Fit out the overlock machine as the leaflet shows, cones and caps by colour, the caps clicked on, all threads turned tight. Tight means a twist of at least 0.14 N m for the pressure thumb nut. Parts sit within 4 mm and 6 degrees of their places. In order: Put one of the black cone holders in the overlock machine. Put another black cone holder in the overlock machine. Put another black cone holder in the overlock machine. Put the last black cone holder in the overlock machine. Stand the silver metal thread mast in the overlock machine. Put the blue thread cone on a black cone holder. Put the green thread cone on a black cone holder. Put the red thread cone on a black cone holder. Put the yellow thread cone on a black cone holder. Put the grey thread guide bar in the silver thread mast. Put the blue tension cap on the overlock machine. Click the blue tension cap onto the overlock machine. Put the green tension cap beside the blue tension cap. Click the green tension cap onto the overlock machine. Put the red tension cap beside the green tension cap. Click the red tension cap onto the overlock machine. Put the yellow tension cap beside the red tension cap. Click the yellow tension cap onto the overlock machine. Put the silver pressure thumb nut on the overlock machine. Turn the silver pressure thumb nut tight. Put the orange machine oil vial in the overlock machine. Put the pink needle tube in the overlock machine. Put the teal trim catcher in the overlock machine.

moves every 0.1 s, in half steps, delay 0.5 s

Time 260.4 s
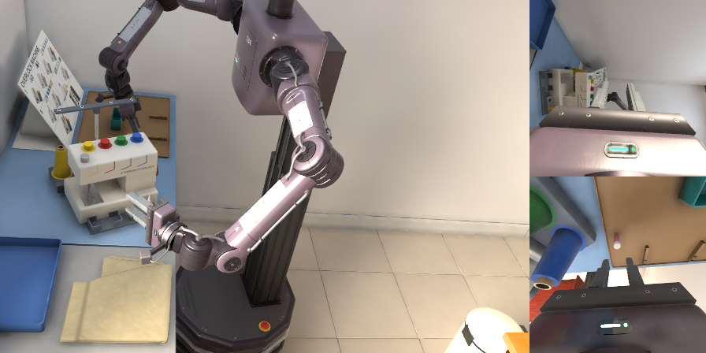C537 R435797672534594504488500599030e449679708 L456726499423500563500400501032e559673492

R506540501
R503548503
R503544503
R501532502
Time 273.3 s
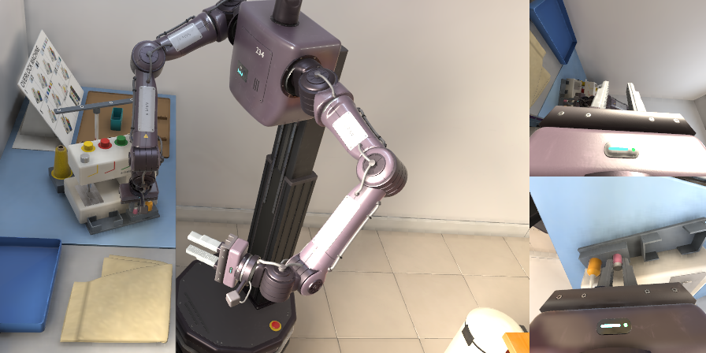C537 R449809583488594532407500463015e449692613 L495726471409500541500400500032e595673493

R501480504
R500458502
R499430504
R500406510500502500500
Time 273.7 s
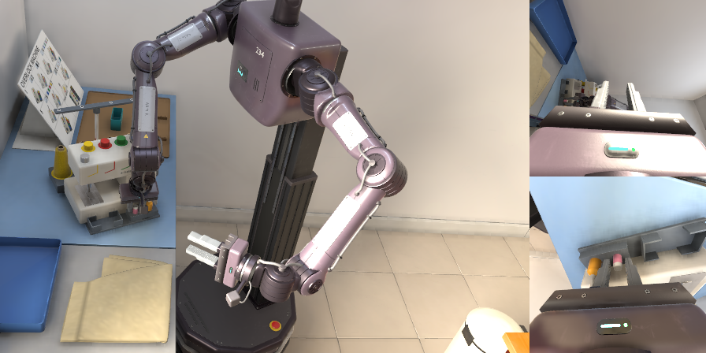C537 R449809583488594532407500463026e449692613 L495726471409500541500400500032e595673493

R497396514498504501500
R496394518498506501500e472418522
R495394521498508501500e485394513 Le496504499
R494396525498508500500e494384515
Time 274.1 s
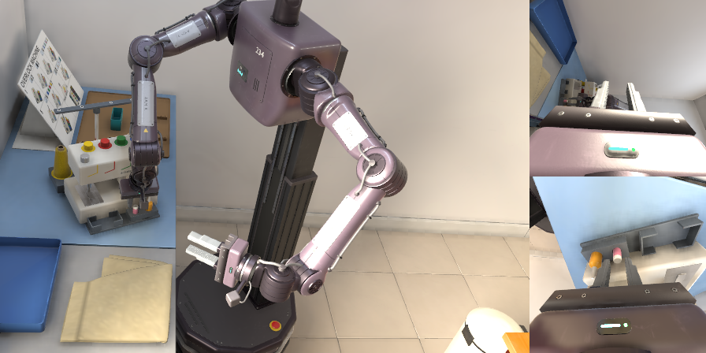C537 R449803583488594532407500463026e447689614 L495726471409500541500400500032e595673493

R485404536496514501500e488404540
R477416552493520503500
R465430568491526502500
R455444578487532501540
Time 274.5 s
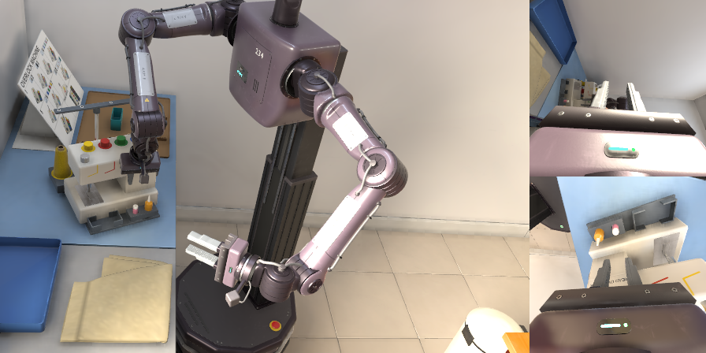C537 R448780585488595530406498466026e439673620 L494726472409500541500400501032e596674493

R450450581487534503540
R447452578487534503540
R446456573487534501540
R444458573487534501540
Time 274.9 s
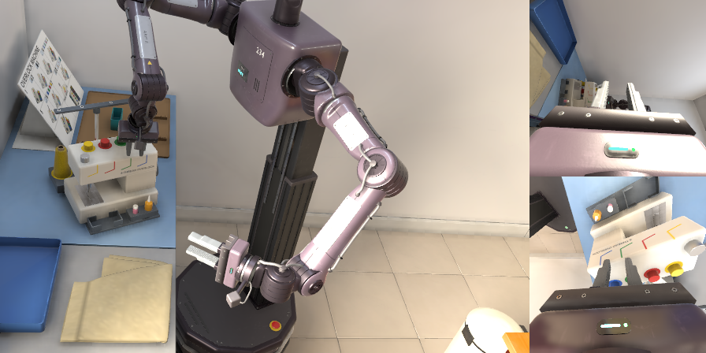C537 R444760594490596527403496478026e436652631 L495726471409500541500400500032e595673493

R441468574487534501540e524500600
R438480578490534500540
R438490578490534498538
R438494578490534498500
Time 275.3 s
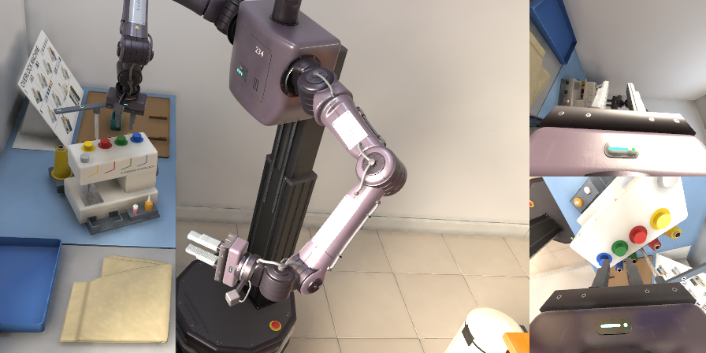C537 R432749611494598519400493505036e433646659 L494725472409500541500400500032e595673493

R440496580490536498500
R443498583493536496500
R449504586495536497500e523518540
R453514587495534497500e519518531
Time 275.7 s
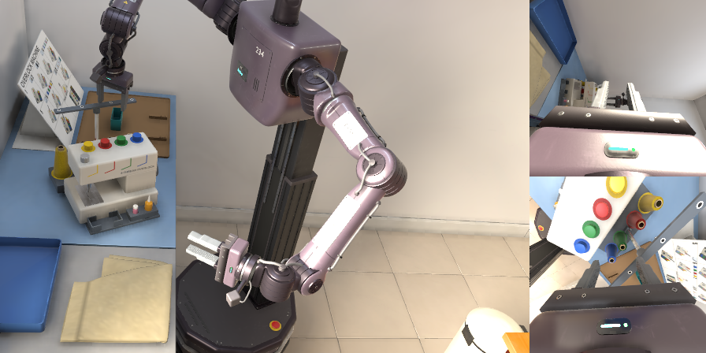C537 R418743629499600510406495534073e440648688 L495726472409500541500400500032e595674493

R461534585497532495500e513524524
R470554583499532496500
R477564579499530496500
R486568577501528496500e504532509
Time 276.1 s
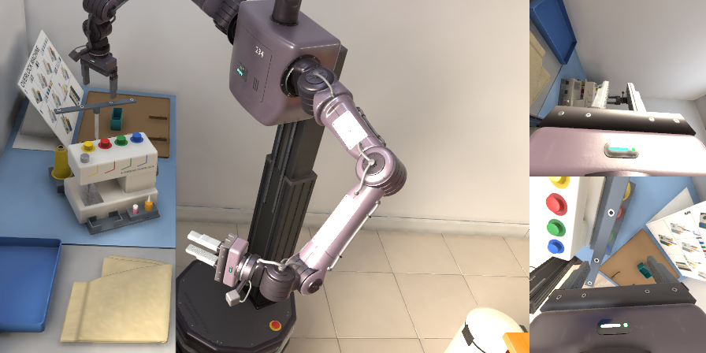C537 R406742645503600504417500556104e445653699 L494725472409500541500400501032e595674493

R496570577501526496500e505538512
R502570579501526496500e504532507
R506570579503528497500e501526502
R513570577505528497500e501528502
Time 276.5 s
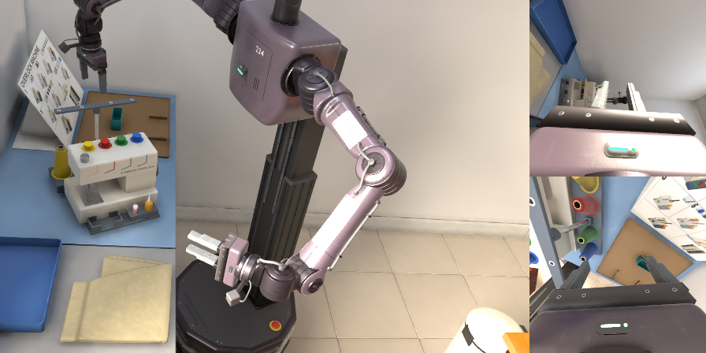C537 R398752664507600500434505575104e449658706 L494725472409500541500400501032e595673492

R521570577505528495500e502526500
R525570576505528497500
R528570570505528497500
R533568569505526497500
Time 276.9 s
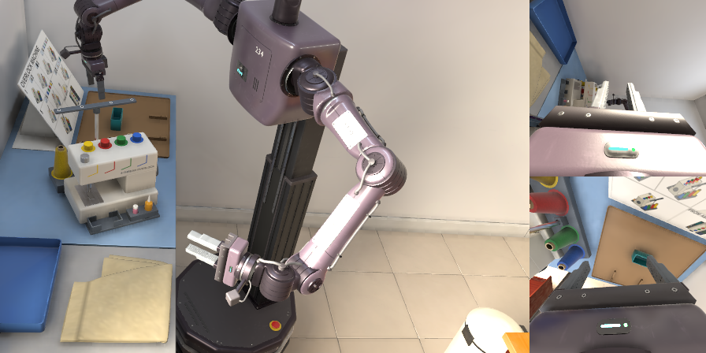C537 R397769683512599499454507588104e451666708 L494725472409500541500400501032e595673493

R531558559507522497500
R528546548507518497500
R521532534504514499500
R513520522502510500500
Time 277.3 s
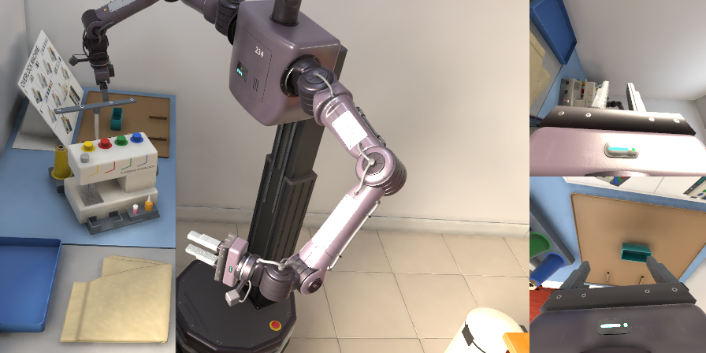C537 R403786700515599500474504597104e451672709 L494725472409500541500400501032e595674493

R508510510
hold
hold
hold
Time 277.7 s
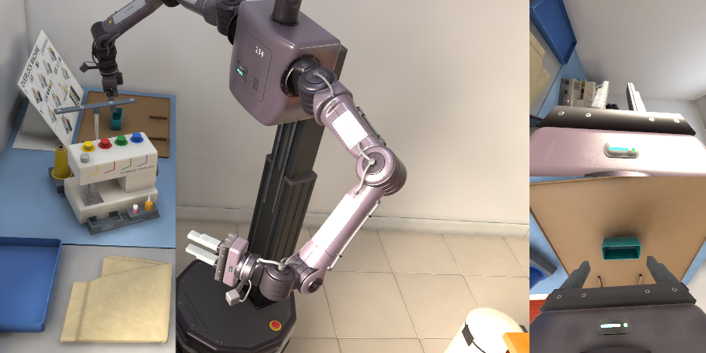C537 R408796710517598501487501599104e451675708 L494725472409501541500400501032e595674493

hold
hold
R500498498
R501498496
hold
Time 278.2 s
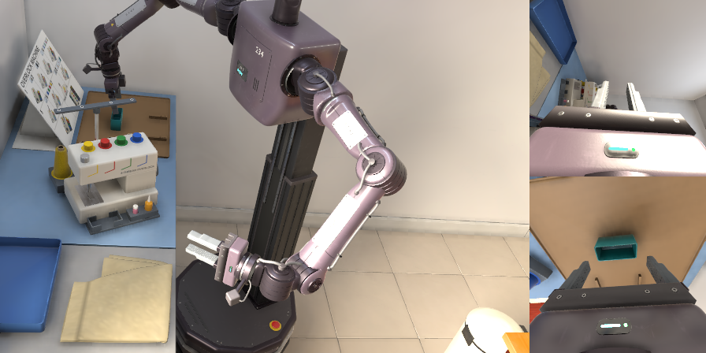C537 R409798712517599501490500600104e451676708 L494725472409500541500400501032e595674493

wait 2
R506520501
R508542502
R508552502
R502550500
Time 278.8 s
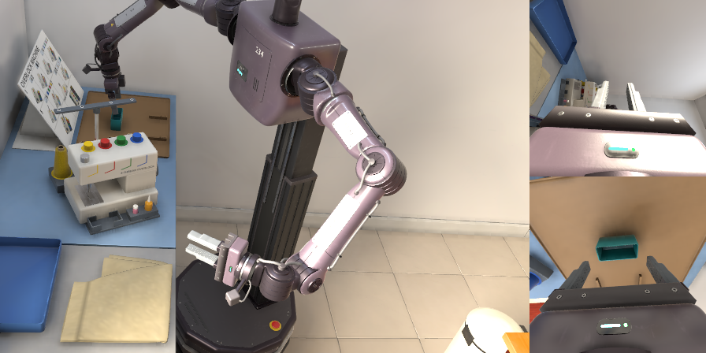C537 R409798711517599501490500600104e451676708 L494725472409500541500400501032e595674493

R502536500
R504520501
R502508500
hold
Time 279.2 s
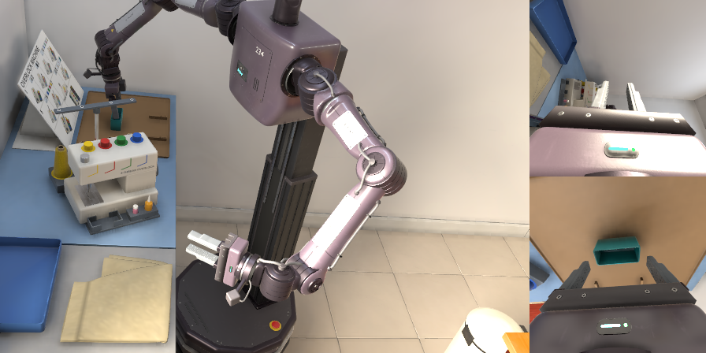C537 R410804711517598501490500600104e449678706 L494725472409500541500400501032e595674493

hold
R502498500500500500497
R502498500500500500497
hold
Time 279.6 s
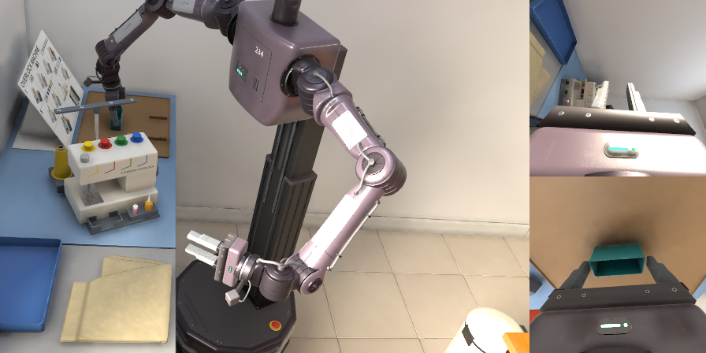C537 R410811711517598501490500600104e447684702 L494725472409501541500400501032e595674493

hold
R502498500500500500497
hold
R502500500500500500497
hold
R502498500500500500497
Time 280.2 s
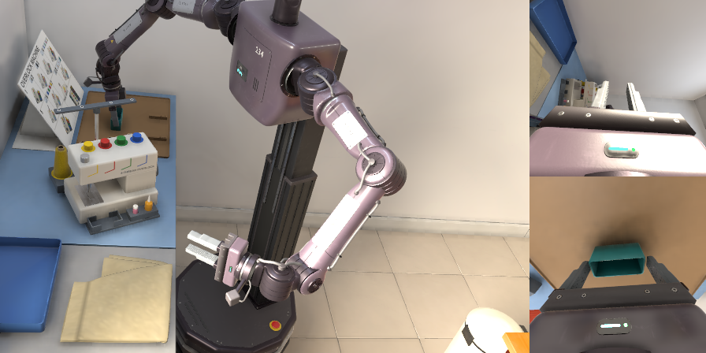C537 R410811711517598501490500600101e447684701 L494725472409500541500400501032e595674493

hold
R502498500500500500497
hold
R502500500500500500497
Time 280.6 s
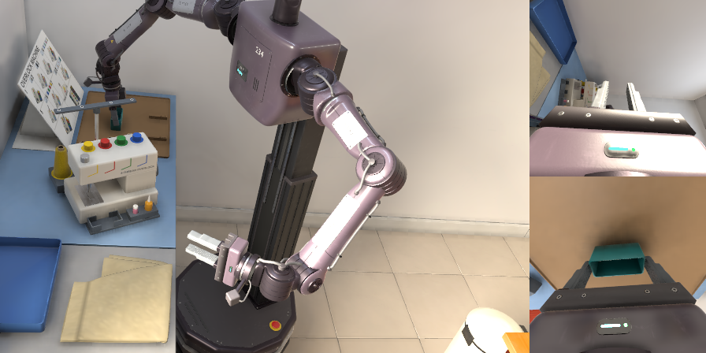C537 R410811711517598501490500600095e447684701 L494725472409500541500400501032e595674493

hold
R502500500500500500497
R502500500500500500497
R502500500500500500497
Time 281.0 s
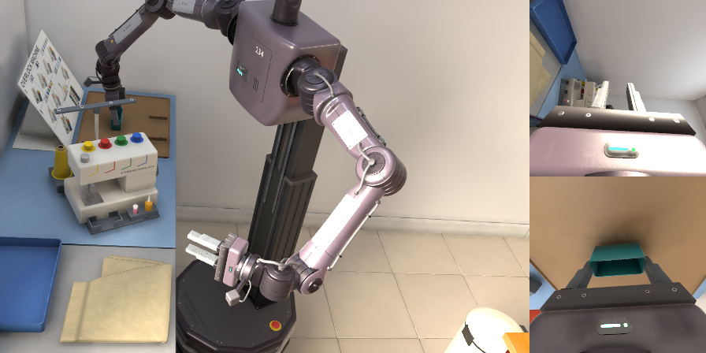C537 R410811711518598501490500600090e447684701 L494725472409500541500400501032e595674493

R502500500500500500497
R502500500500500500497
R502496500500500500497
R502482500500500500497
R498464500500500502497
R489444485500494502497
R476426470497486503497
R464420452495478505497
R460422441493472504497
R460424433493470504497
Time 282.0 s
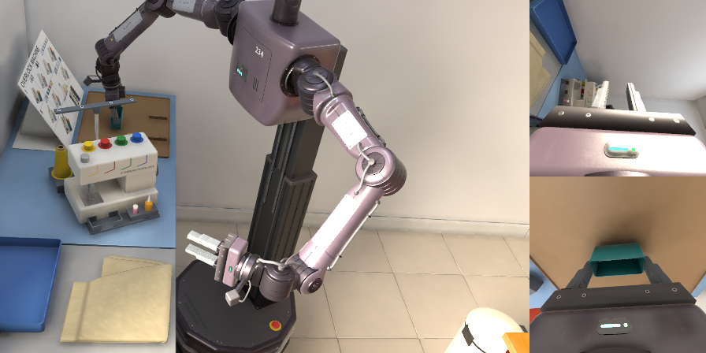C537 R410808711517599501490500600089e448681704 L494725472409501541500400501032e595674493

R463426432493472504497
R467426431494472507497
R472424430494470507497
R478424429495470505497
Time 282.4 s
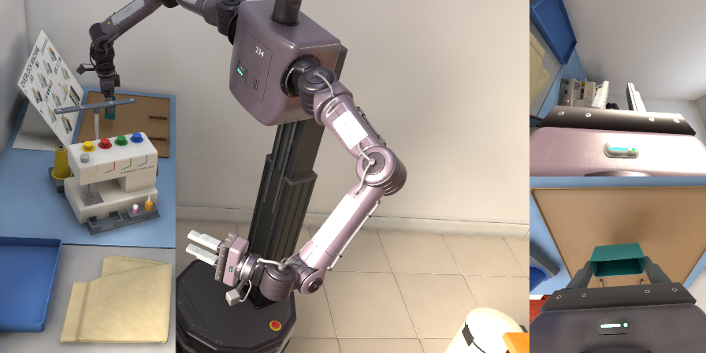C537 R403793703514599501478503597089e450675707 L494725472409500541500400501032e595674493

R483424426497472505497
R487424423496472507497
R494426422496472507497
R502426424499472506497
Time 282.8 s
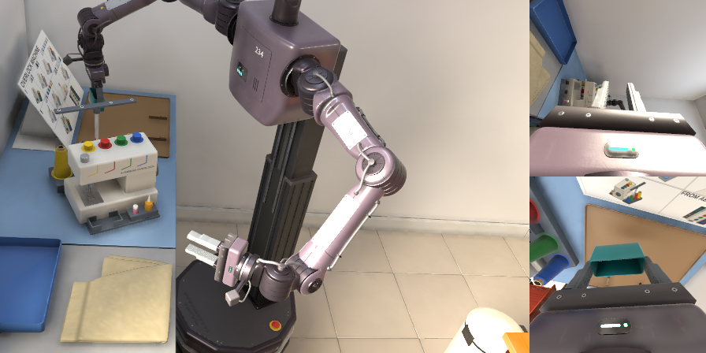C537 R395777688509600499456505590089e450670708 L494725472409500541500400501032e595674493

R508424424499472506497
R512424425499472506497e486470480
R516428424499472506497e484458474
R523438421501470506497e483456469
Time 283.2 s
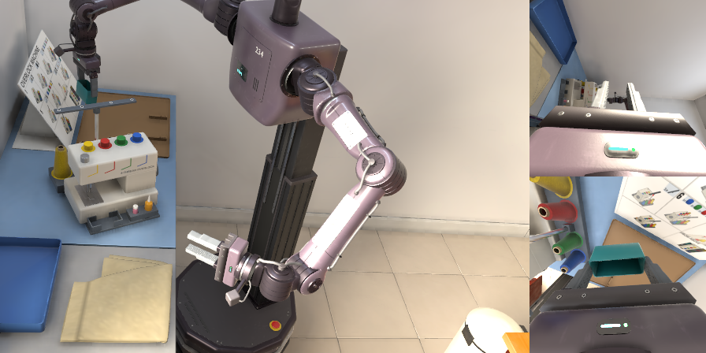C537 R391758669504600497435505576089e449666706 L494725472409500541500400501032e595674493

R530452417503466507497e480456462
R537470414503464507497e476462453
R541488413505464505500
R543496414505464505500e475468441
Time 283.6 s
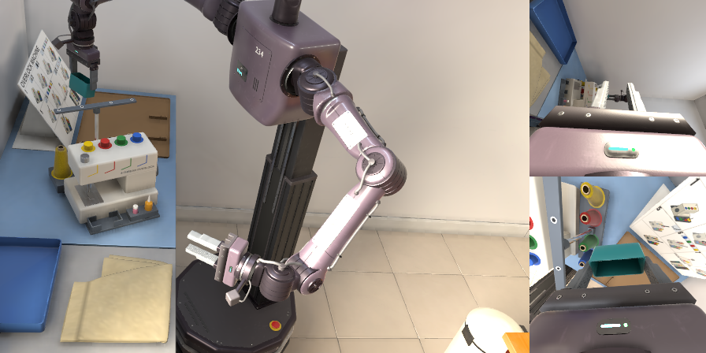C537 R392743654500600497421502562089e447662704 L494725472409500541500400501032e595674493

R545498416505464503500e476466435
R546502418505464503500e476474428
R548510419508464502497e476482420
R548520421508464502500e477490408
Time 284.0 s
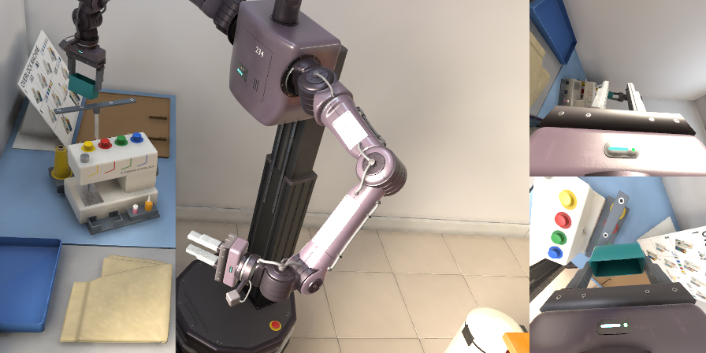C537 R399735635496600499408496539089e443653697 L494725472409500541500400501032e595673493

R546528420508466500497e481492405
R544532420508466500500e485500398
R544532420508464500497
R540532419509464498497
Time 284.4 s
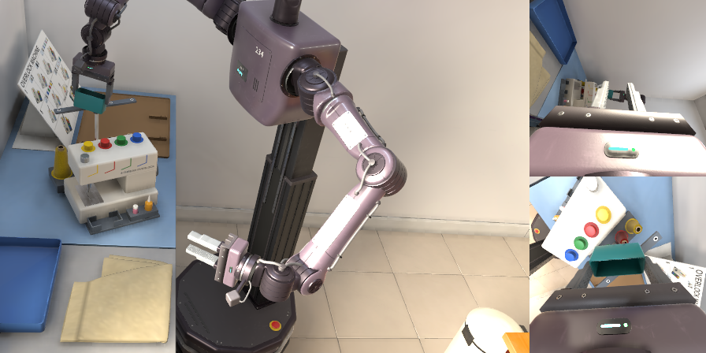C537 R410735613492600503401492508089e436646679 L494726472409500541500400500032e595674493

R535536420509466496500
R530550425509468496497
R524568434507472497497
R515586454504480499497
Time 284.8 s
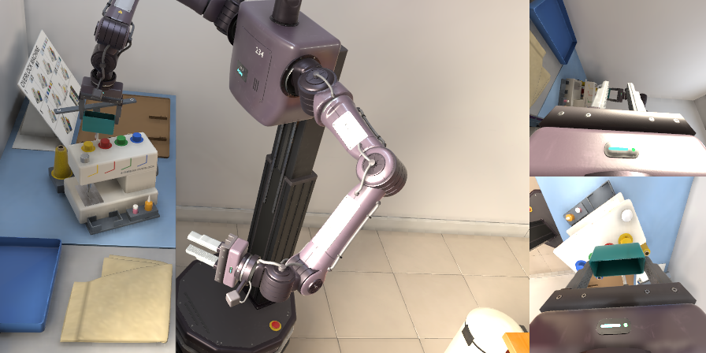C537 R419742594491599508402492480089e433645657 L494726471409500541500400500032e595673493

R506596473502488499500
R503602486500492498497
R502604490500494500497
R502604492500496500497
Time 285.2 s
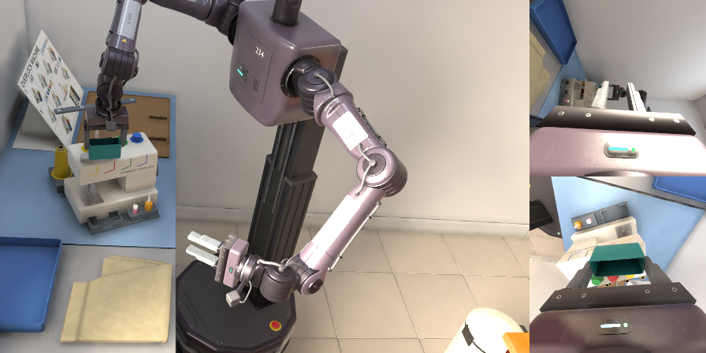C537 R425752579491599513409497459089e434649639 L495726471409500541500400500032e595673493

R504600491500496500497
R503586495500496500497
R501566496500496502497e523560481
R500546500500498502497e519548490
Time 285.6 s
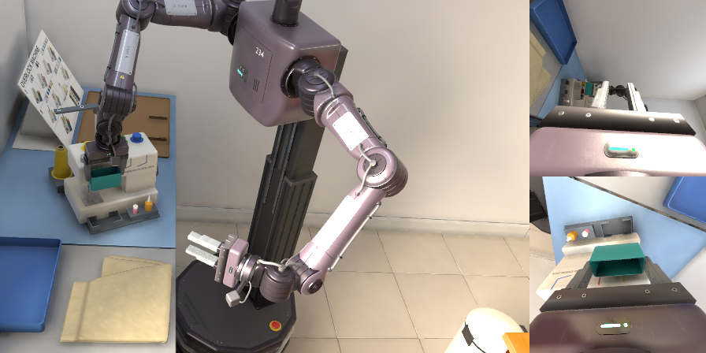C537 R427774572491599515413500451089e437662625 L494726471409500541500400500032e596673493

R501530504e514536495
R501512504
R501502504
hold
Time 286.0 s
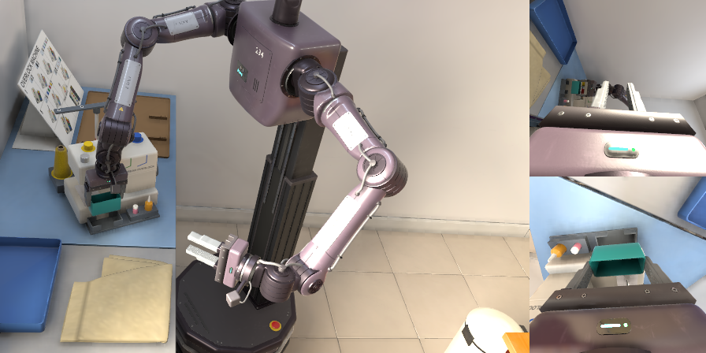C537 R427796570491598515415500448089e443680616 L495726471409500541500400500032e596673493

hold
R501498502498500500497
R501498504498500500497
R501500504
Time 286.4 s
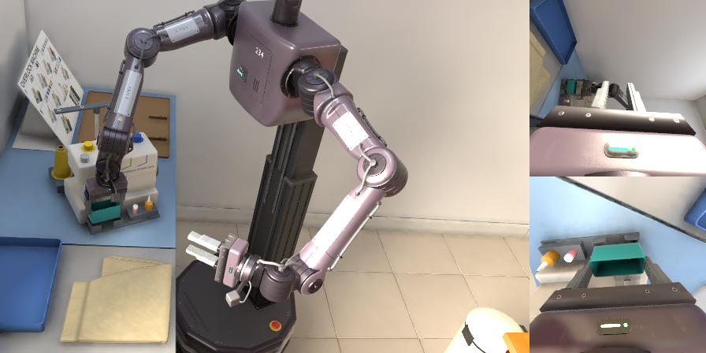C537 R427801570490598515415500448089e444685616 L494726471409500541500400500032e596673493

R503504505
R504508507
R503510507499500498497
R501510506
R501508504500500500497
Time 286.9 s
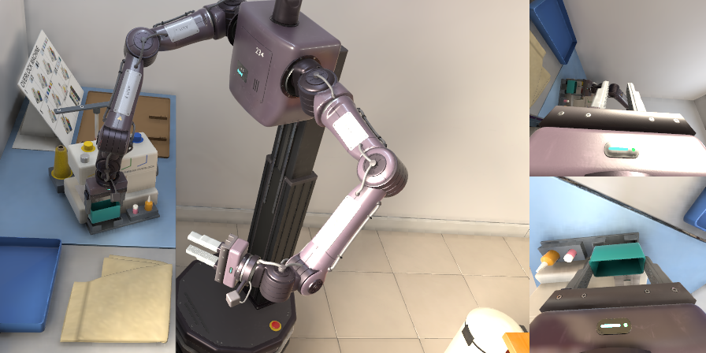C537 R427801570491598515415500448089e443685617 L494726471409500541500400500032e596673493

R501508502500500500497
R501510502500500500497
R501510504500500500497
R501508504498500500497
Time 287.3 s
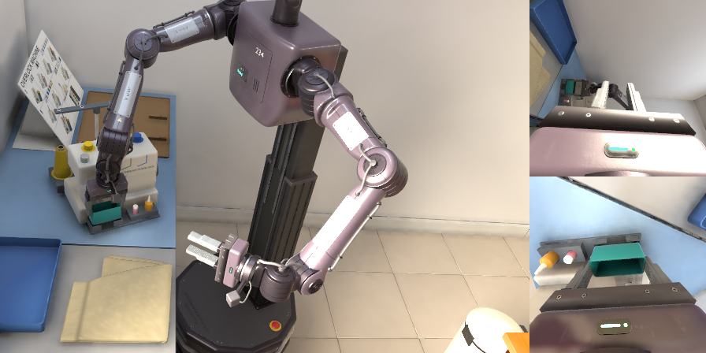C537 R427803570492599514415500448089e444686617 L495726471409500541500400500032e596673493

R501508502
R501510502
R501510502
R501510502500500502497
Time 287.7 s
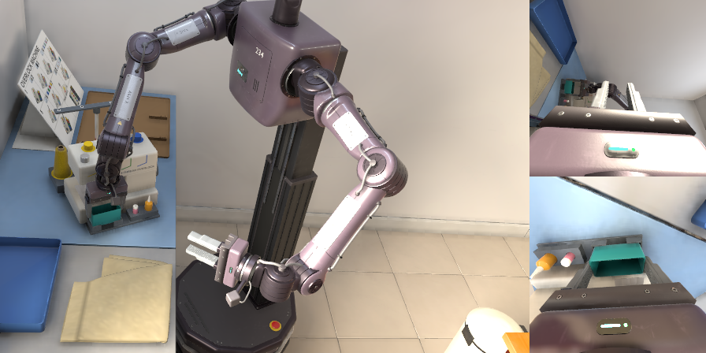C537 R427805570492599515415501448089e445688616 L495726471409500541500400500032e596673493

R501506502500500502497
hold
R501498504
hold
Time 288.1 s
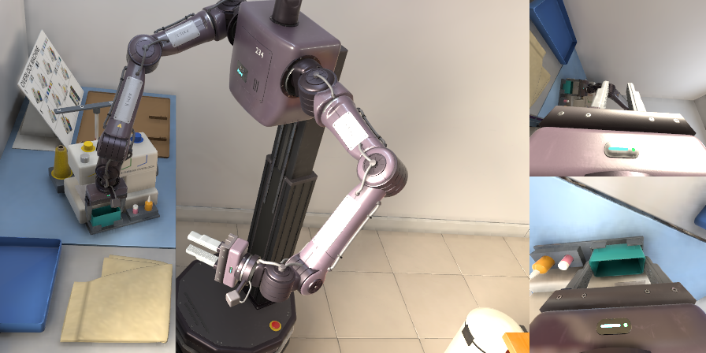C537 R427808571492599514415500448089e446690616 L494726471409500541500400500032e596673493

hold
hold
R501498502500500500497
R501498502500500500497
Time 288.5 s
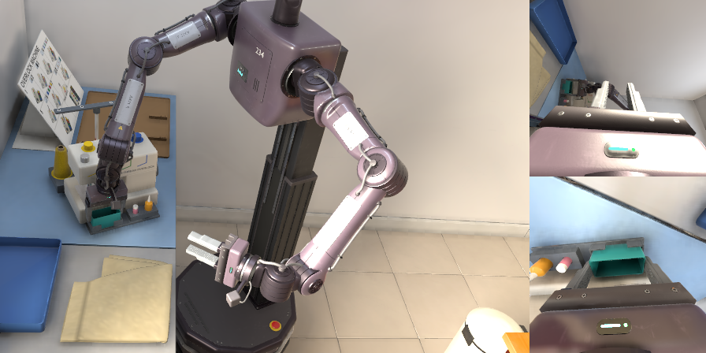C537 R428809570491599514415500448089e446690616 L495726471409500541500400500032e596673493

R501498502500500500511
hold
hold
hold
hold
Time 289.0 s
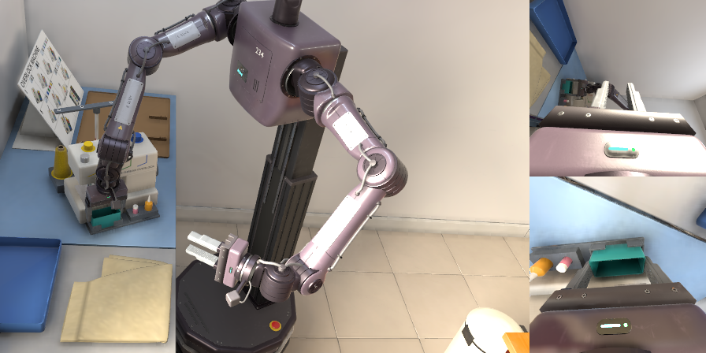C537 R428809570491599514415500448089e446690616 L495726471409500541500400500032e596673493

hold
R501488504
R501472502
R507452497
R516434492
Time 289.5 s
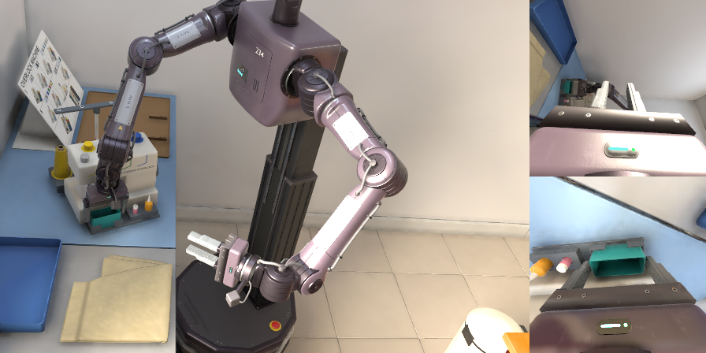C537 R428809570491599514415500448100e446690615 L495726471409500541500400500032e596673493

R526426484
R536428478
R539430474
R541430473
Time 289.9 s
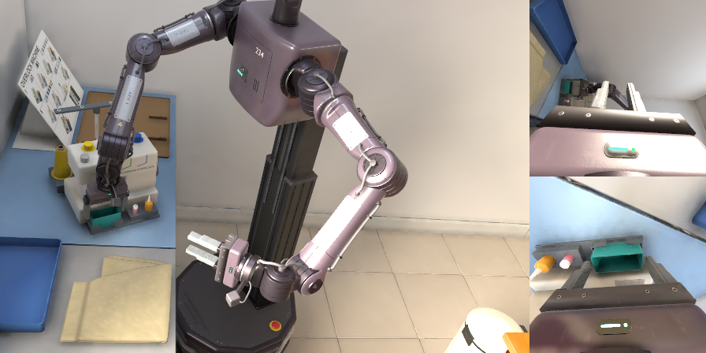C537 R428805570491599514415500448100e445688616 L494726471409500541500400500032e596673493

R539438476
R531448481
R522460485
R514472491
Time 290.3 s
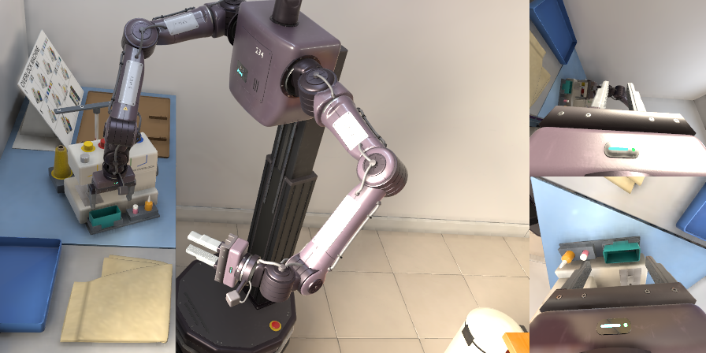C537 R435787565491599514415500448100e442676616 L495726471409500541500400500032e596673493

R509484498
R506494501
R503498503
hold
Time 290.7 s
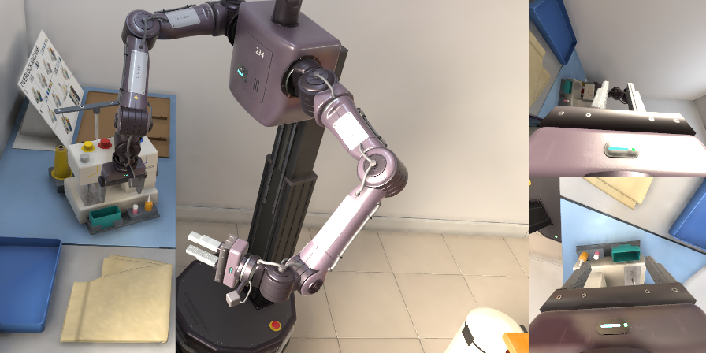C537 R441776560491599514415500448100e443671615 L495726471409500541500400500032e596673493

hold
hold
hold
R501500506
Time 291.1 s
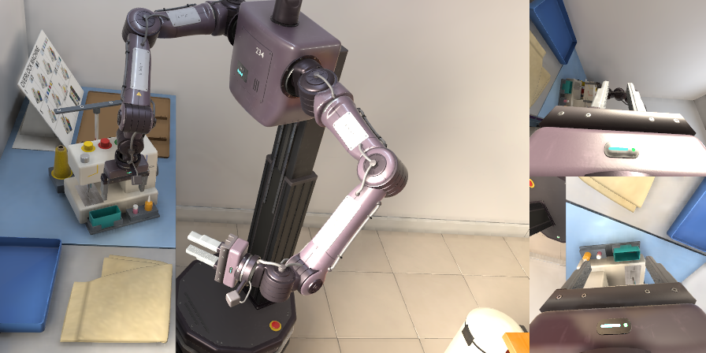C537 R443774559491599514415500448100e443669614 L494726471409500541500400500032e596673493

hold
hold
hold
hold
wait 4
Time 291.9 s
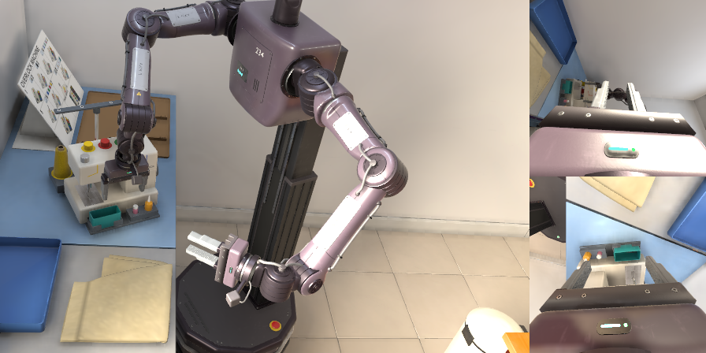C537 R443774559491599514415500448100e443669614 L495726471409500541500400500032e596673493

hold
hold
hold
hold
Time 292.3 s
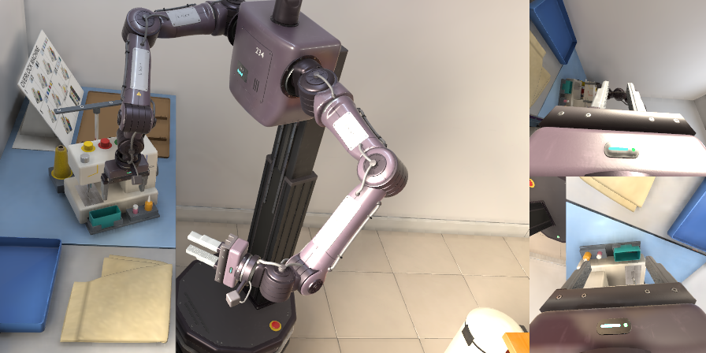C537 R443774559491599514415500448100e443669614 L495726471409500541500400500032e596673493

hold
hold
hold
hold
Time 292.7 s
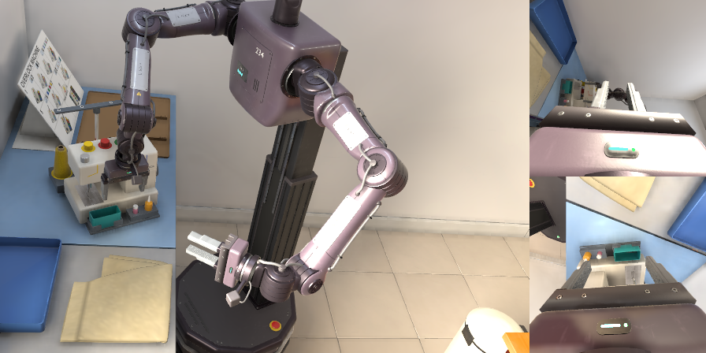C537 R443774559491599514415500448100e443669614 L495726471409500541500400500032e596673493

done
